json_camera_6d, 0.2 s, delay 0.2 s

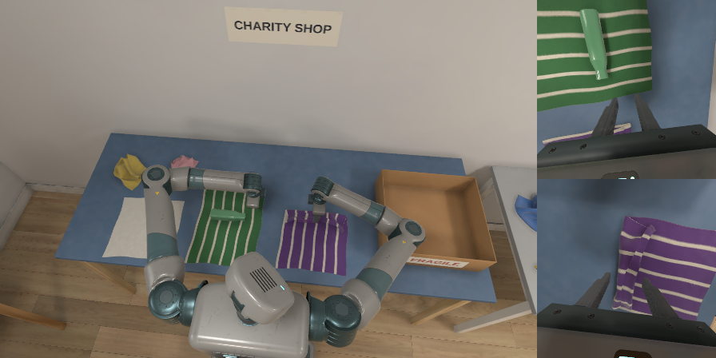R 211 146 1481, 3 43 90, -10 90 -43, 74. L -52 98 1487, 4 32 95, 9 -95 31, 39. Base. Camera 2245, -2 -53 -85
{"right": {"position": [0.211, 0.146, 1.481], "rotation": [0.994, 0.079, -0.072, -0.103, 0.897, -0.430], "gripper": 0.074}, "left": {"position": [-0.052, 0.098, 1.487], "rotation": [-0.995, -0.076, 0.068, 0.094, -0.946, 0.312], "gripper": 0.039}, "base": [0.000, 0.000, 0.000]}

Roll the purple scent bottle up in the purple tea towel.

{"right": {"position": [0.205, 0.147, 1.493], "rotation": [0.994, 0.079, -0.071, -0.105, 0.854, -0.510], "gripper": 0.074}, "left": {"position": [-0.109, 0.072, 1.505], "rotation": [-0.995, -0.081, 0.066, 0.100, -0.914, 0.394], "gripper": 0.039}, "base": [0.000, 0.000, 0.000]}
